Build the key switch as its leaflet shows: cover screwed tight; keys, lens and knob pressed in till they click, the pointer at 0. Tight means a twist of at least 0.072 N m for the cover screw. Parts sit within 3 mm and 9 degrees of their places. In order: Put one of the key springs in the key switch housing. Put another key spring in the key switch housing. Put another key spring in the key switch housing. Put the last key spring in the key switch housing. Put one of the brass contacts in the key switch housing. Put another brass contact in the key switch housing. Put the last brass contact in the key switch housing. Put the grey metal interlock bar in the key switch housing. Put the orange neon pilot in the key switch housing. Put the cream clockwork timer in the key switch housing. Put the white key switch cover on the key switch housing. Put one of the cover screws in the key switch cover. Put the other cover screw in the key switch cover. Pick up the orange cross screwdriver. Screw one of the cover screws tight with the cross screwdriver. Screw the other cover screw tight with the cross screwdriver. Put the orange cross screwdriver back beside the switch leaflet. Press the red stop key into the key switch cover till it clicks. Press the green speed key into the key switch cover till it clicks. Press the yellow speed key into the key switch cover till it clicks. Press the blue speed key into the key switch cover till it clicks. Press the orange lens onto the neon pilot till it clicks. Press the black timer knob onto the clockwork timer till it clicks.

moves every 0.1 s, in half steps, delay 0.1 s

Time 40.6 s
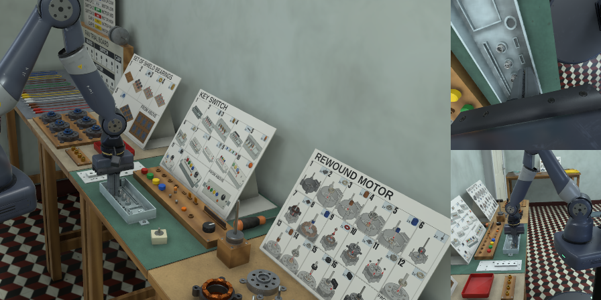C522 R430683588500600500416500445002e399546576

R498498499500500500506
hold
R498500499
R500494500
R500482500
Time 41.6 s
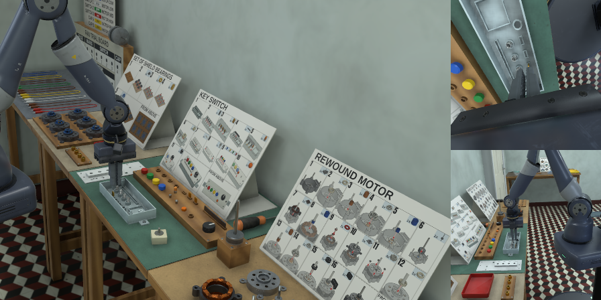C522 R433672588501600500416501445006e392541573

R600496498
R607498498
R609500499
R609500499
R609498499
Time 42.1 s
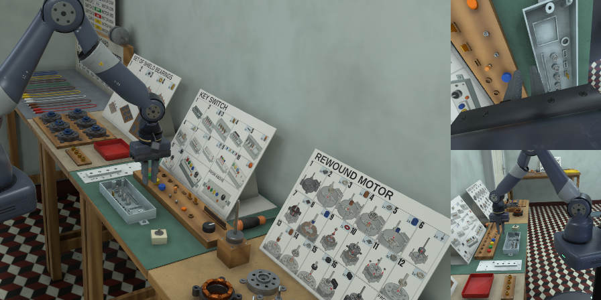C522 R460670587500600500416500445017e405549572

R602500499
R590504498
R564510499
R533518499
R513516499
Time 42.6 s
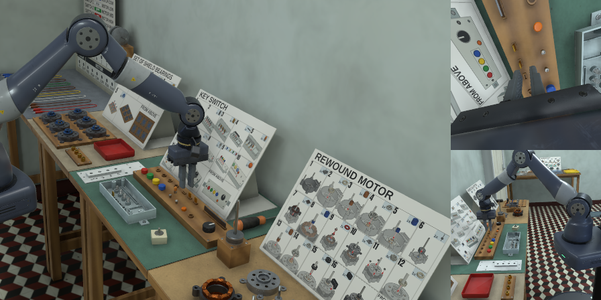C522 R485671587500600500416500445017e418563572

R503508500
hold
hold
hold
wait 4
R497506500
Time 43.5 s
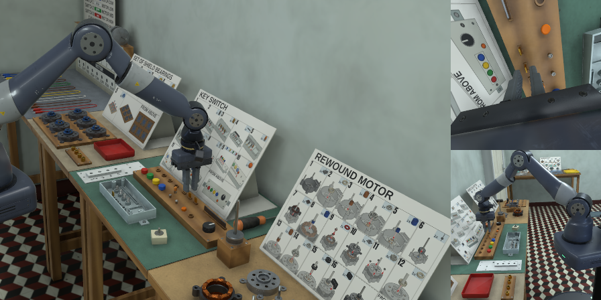C522 R487674587500600500416500445017e420565572

R497514500
R498520499
R498518499
R498510499
hold
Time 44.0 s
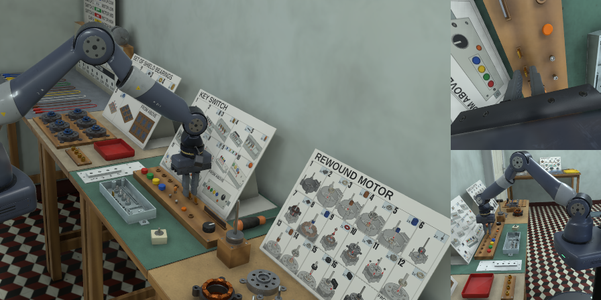C522 R487678587500600500416500445017e422567573

hold
R500498500500500500483
hold
hold
hold
R498492499
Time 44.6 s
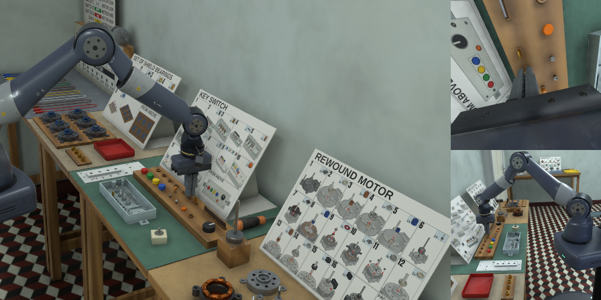C522 R487678587500600500416500445003e422567573

R498482499
R491468499
R478456499
R456458496
R431474493
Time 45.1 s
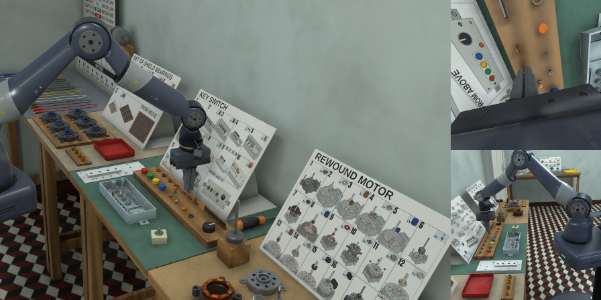C522 R485672587500600500416500445002e418562572

R410488492
R400496492
R398500491
R398500491
R397498490
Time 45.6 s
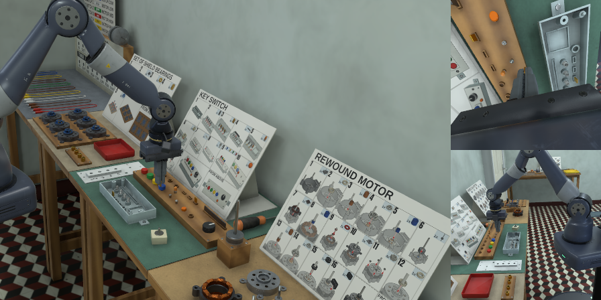C522 R462669585501600500416501445002e405549571

R398498488
R408502491
R426510494
R449524496
R472540497
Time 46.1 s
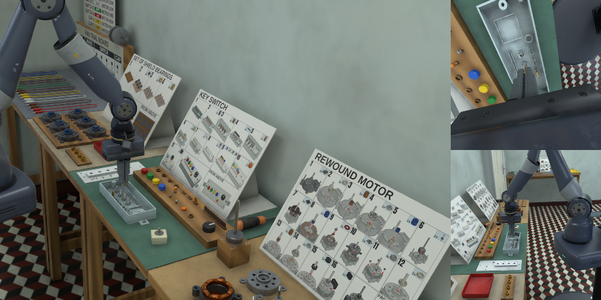C522 R437670583501600500416500445002e392540570

R491544499
R498536499
R500520500
R500508500
hold
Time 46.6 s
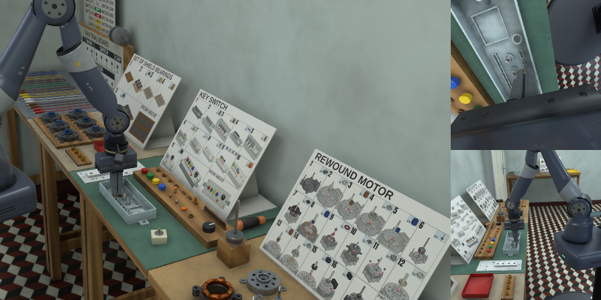C522 R433679583500600500416500445002e398544572

hold
hold
R498502499
R500506500
R500510500
R500510500
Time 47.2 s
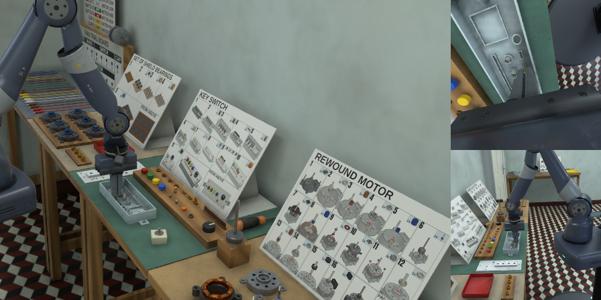C522 R433680583500600500416500445002e399545572

R498510499
R498510499
hold
hold
hold
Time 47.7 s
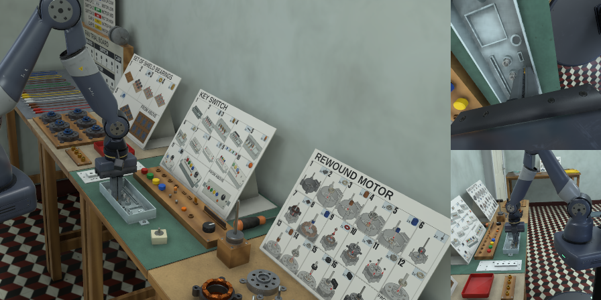C522 R433683583500600500416500445002e401546573

R500500500501500498510
R500500500501500498506
R500498500500500500500
hold
R500492500
R498480499
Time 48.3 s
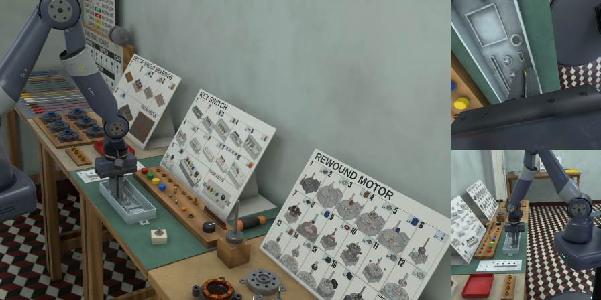C522 R433683583501600500416501445006e401546573

R501464498
R511446498
R533446499500500500511
R561466497
R587484496
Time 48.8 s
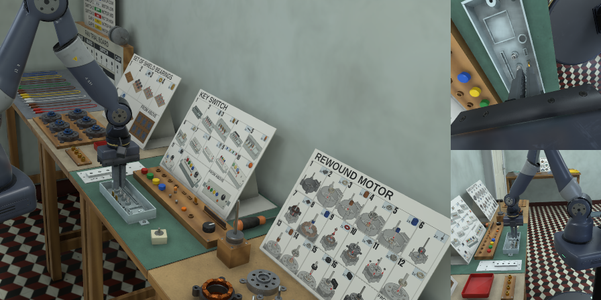C522 R436672583501600500416501445007e394541570

R603496493
R608500493
R612500494
R611498496
R610500495
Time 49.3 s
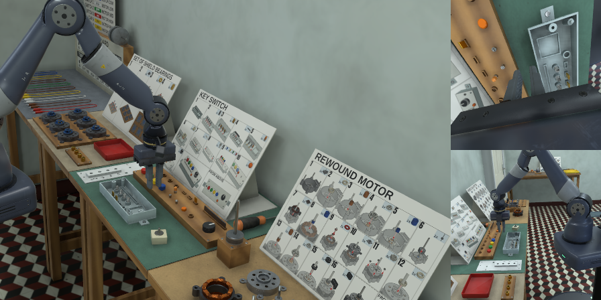C522 R464670581500600500416500445017e407550569

R603500493
R592504495
R568510497
R536518498
R513516499
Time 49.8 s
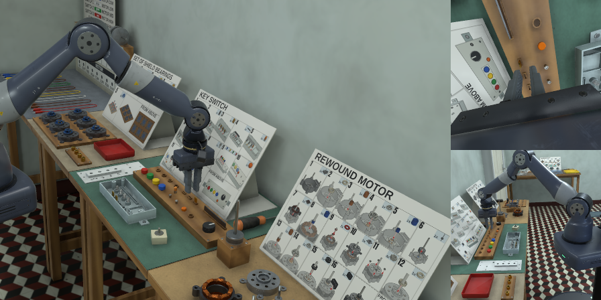C522 R490671580500600500416500445017e421565568

hold
hold
R498498499
hold
R498502499
R498510499
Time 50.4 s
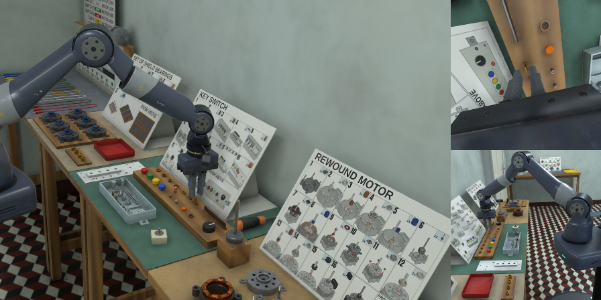C522 R492674579501600500416500445017e423567568

R498518499
R498520499
R498514499
hold
hold
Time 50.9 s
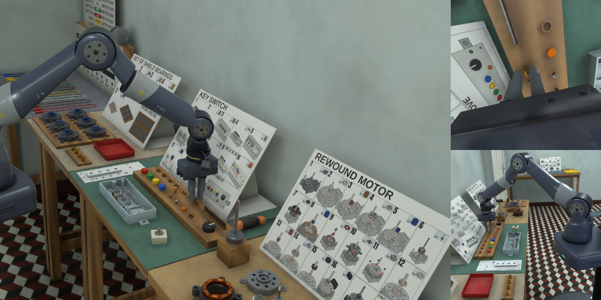C522 R492678579500600500416500445017e424569569

R497498500500500500483
hold
hold
R500498500
hold
